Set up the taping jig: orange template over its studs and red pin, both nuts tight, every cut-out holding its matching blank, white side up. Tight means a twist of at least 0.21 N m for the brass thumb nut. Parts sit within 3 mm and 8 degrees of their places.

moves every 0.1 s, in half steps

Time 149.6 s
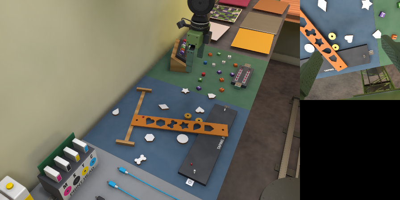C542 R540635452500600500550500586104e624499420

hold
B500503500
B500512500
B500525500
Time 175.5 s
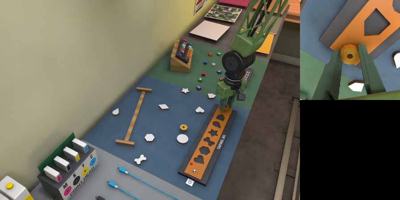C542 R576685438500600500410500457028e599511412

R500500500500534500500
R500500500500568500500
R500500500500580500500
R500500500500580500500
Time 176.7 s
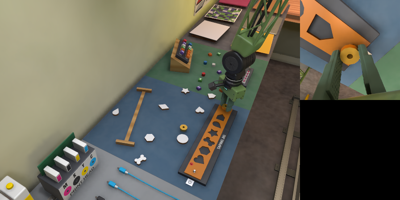C542 R577685438500600500469500595028e599511413

R498500501500580500500
R498500501500580500500
R498500501500580500500
R498500501500580500500
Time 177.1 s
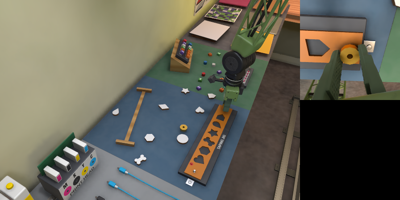C542 R577685438500600500530500596028e599511413

R498500501500580500500
R498500501500580500500
R498500501500580500500
R498500501500580500500
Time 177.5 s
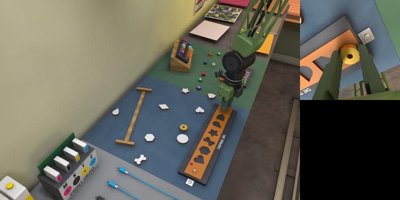C542 R577685438500600500574500567028e599511412

R498500501500580500500
R498500501500580500500
R498500501500580500500
R498500501500580500500
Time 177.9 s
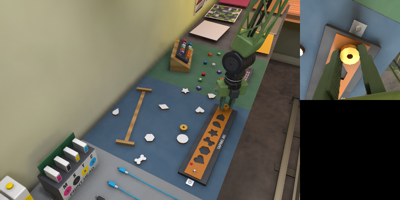C542 R576685438500600500600500505028e599511412

R498500501500580500500
R498500501500578500500
R498500501500578500500
R500500503500580500500
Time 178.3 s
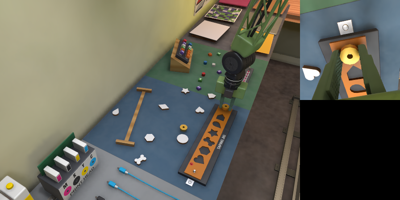C542 R576685438500600500589500454028e599511412

R500500503500580500500
R500500500500580500500
R500500500500580500500
R500500500500580500500
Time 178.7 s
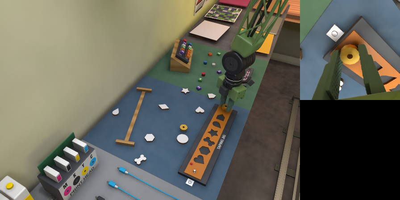C542 R576685438500600500540500408028e599511413

R501500502500580500500
R500500500500580500500
R500500500500580500500
R500500500500580500500
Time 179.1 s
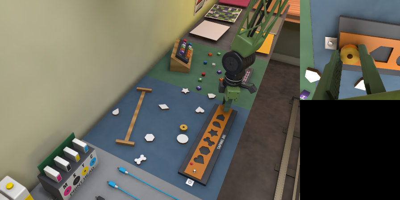C542 R576685438500600500488500401028e599511413

R500500500500580500500
R500500500500570500500
R500500500500540500500
hold
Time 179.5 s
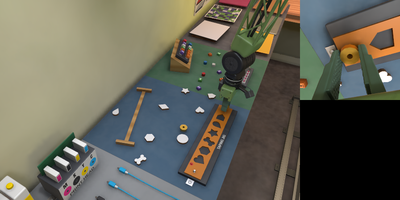C542 R576685438500600500444500417028e599512413

hold
R500500500500500500510
R500500500500500500508
hold
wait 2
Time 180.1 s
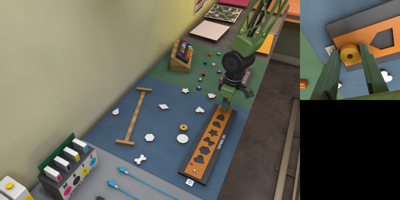C542 R576685438500600500443500418036e599512413

hold
hold
R500500500500476500500
R500500500500442500500
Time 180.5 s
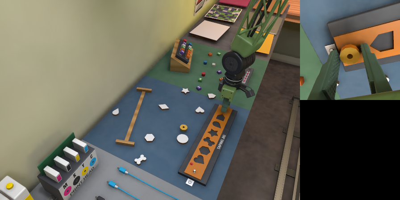C542 R576685438500600500455500411036e599512413

R500500500500424500500
R500500500500422500500
R500500500500420500500
R500500500500420500500
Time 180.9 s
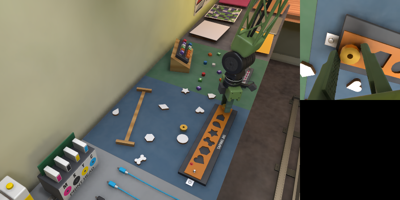C542 R576685438500600500513500401036e599511413

R500500500500420500500
R500500500500420500500
R500500500500420500500
R500500500500420500500
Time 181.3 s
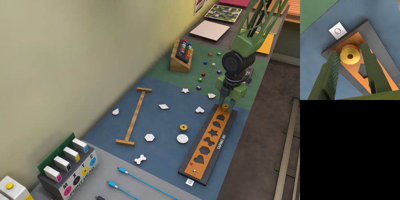C542 R576685438500600500568500426036e599511413

R500500500500420500500
R500500500500420500500
R500500500500422500500
R500500500500422500500
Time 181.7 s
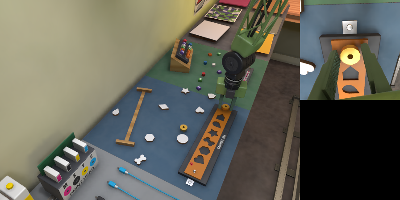C542 R576685438500600500598500478036e599511413

R500500500500420500500
R500500500500420500500
R500500500500420500500
R500500500500420500500
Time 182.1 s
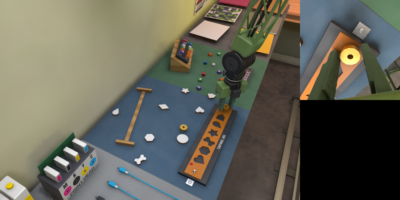C542 R576685438500600500593500538036e599511413

R500500500500420500500
R500500500500420500500
R500500500500420500500
R500500500500420500500
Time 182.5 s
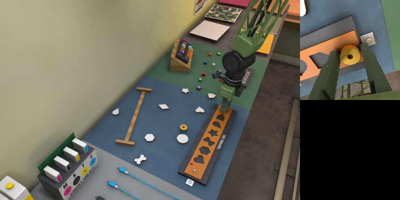C542 R576685438500600500560500580036e599511413

R500500500500420500500
R500500500500420500500
R500500500500420500500
R500500500500420500500
